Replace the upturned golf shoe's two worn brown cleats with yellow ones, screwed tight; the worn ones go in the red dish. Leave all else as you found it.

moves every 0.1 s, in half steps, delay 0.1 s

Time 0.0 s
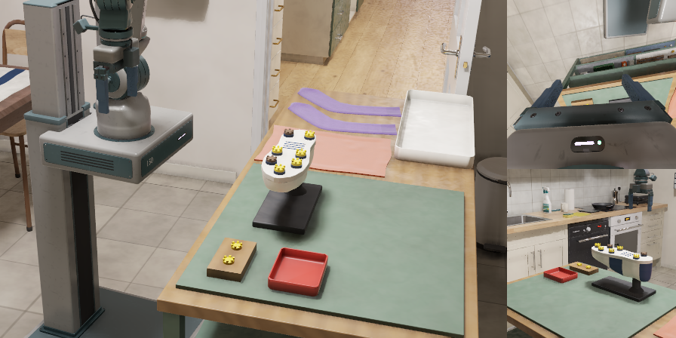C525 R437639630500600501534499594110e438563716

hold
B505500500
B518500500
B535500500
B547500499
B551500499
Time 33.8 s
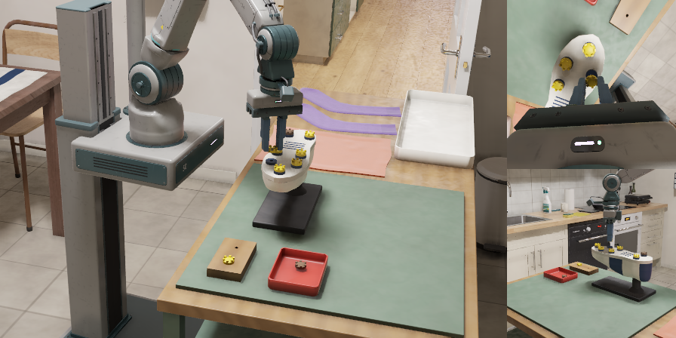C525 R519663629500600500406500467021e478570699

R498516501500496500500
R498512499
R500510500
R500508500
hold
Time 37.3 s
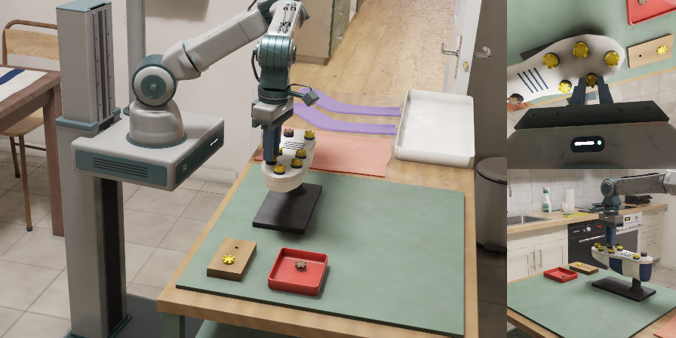C525 R519667629500600500438500422021e525606716

R501500504500620500500e527548499
R501500504500610500500
R501500502500592500500
R499500502500556500500
R499500502500524500500
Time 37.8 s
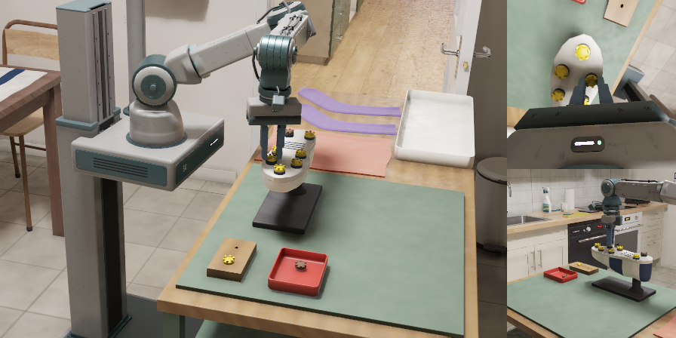C525 R519667629500600500400500491021e530614716

hold
hold
R499500504502498501510
R499500504502498501509
hold
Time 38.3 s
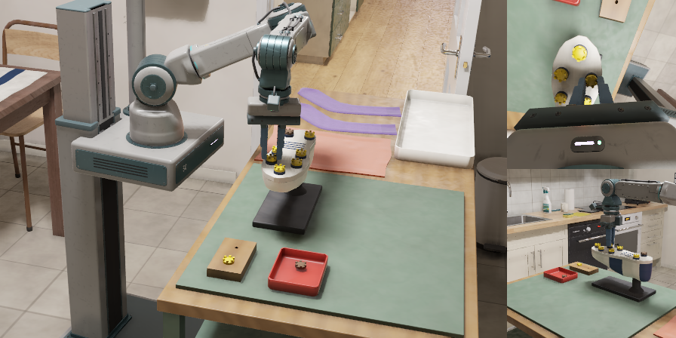C525 R519667629500600500400500496030e530614716

R500500500
R501500498500492500500
R500500500500454500500e495490503
R500500500500410500500
R500500500499384502500e480460505
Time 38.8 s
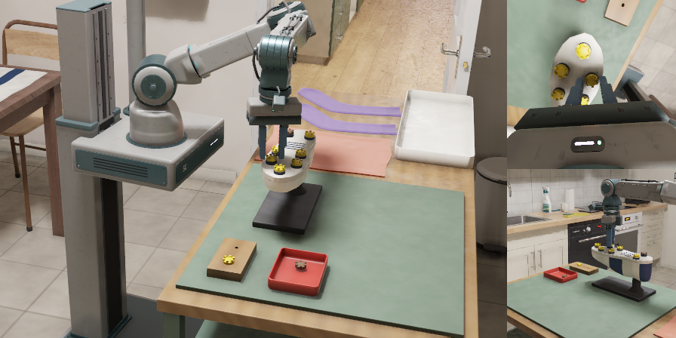C525 R519667629500600500403500476030e530614716

R501498498500380500500
R500500500500380500500e475456501
R498500499500380500500
R498500499499380502500e471458500
R500498500500380500500
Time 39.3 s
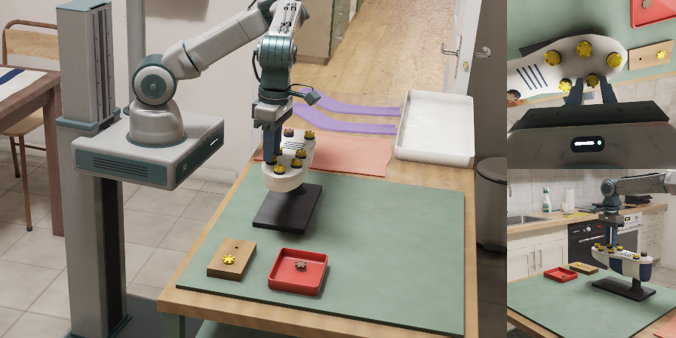C525 R519667629500600500481500402030e522600716

R500500500500378500500e464456494
R500500500500378500500
R500500500499380502500
R500498500500380500500e459458489
R498498499500380500500
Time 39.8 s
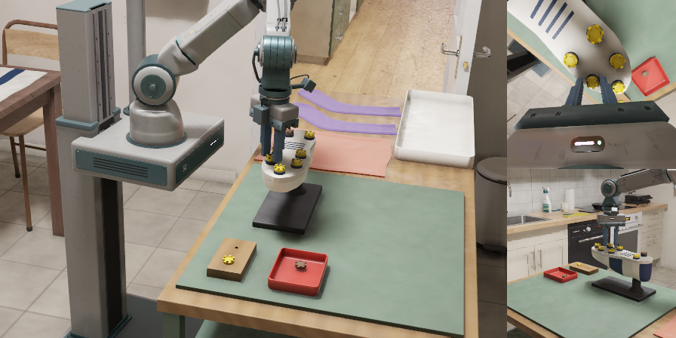C525 R519667629500600500569500427030e514591715

R501500498500380500500
R501500498499380502500
R500500500499380502500e459468483
R500498500500380500500
R500498500500380500500e462474481
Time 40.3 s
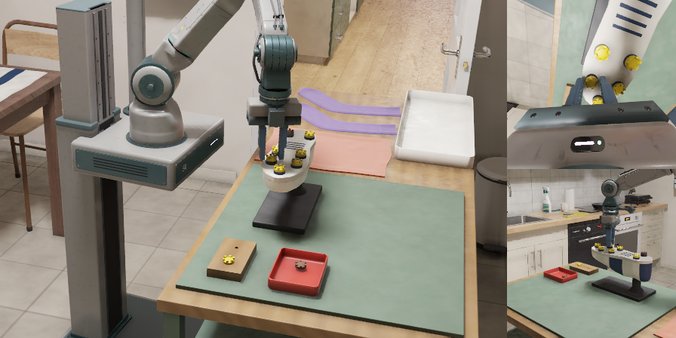C525 R519667629500600500597500523030e503582711

R498498499500380500500
R500500500499380502500
R500500500499380502500
R500500500499378502500e469486483
R500500500500378500500
